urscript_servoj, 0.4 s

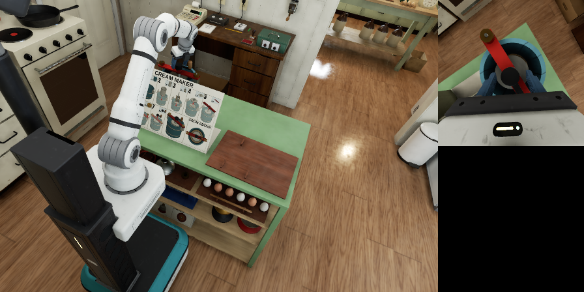R joints -7 39 76 20 56 -65, 718 149 1007, 13 30 -94, 89 -46 -2, 64. Torso joints 484. Base. Camera -371 -485 1751, 65 20 -73, 41 -91 11
servoj([-0.1293, 0.6836, 1.3253, 0.3455, 0.9812, -1.1367])
rq_move(106)
set_torso([0.484])
set_base([0.000, 0.000, 0.0000])

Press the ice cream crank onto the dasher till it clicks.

servoj([-0.1357, 0.5676, 1.3637, 0.3064, 1.0104, -0.9796])
